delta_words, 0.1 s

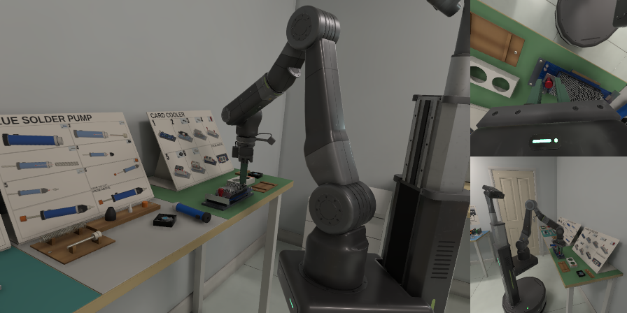R 50 299 1087, 0 100 0, 3 0 -100, 25. Base. Camera 360, 2 20 98, 100 -8 0

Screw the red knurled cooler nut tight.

R right 0 ccw 1 close 25 B500500500
